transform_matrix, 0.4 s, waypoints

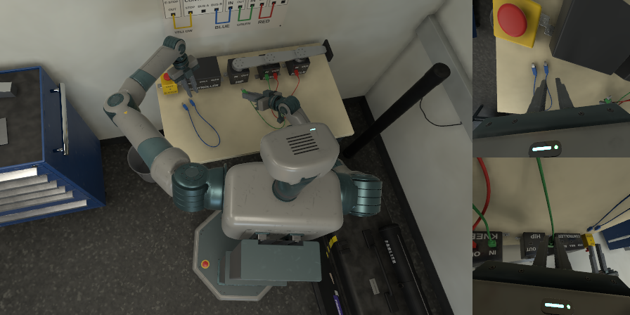R 649 45 76, 52 63 -58, -59 76 29, 15. L 634 295 96, -18 -25 -95, 67 -74 6, 24. Base. Camera -160 186 1395, 35 -7 -93, 2 -100 8
right matrix: -0.625 -0.587 0.516 0.649 -0.191 0.755 0.627 0.045 -0.757 0.293 -0.584 0.076; gripper: 0.015
left matrix: 0.716 0.674 -0.183 0.634 0.630 -0.736 -0.246 0.295 -0.301 0.061 -0.952 0.096; gripper: 0.024
base: 0.000 0.000 0.000

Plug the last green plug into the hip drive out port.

right matrix: -0.583 -0.274 0.765 0.690 -0.154 0.962 0.227 0.038 -0.798 0.014 -0.603 0.049; gripper: 0.000
left matrix: 0.741 0.641 -0.198 0.640 0.620 -0.767 -0.164 0.316 -0.257 -0.001 -0.966 0.081
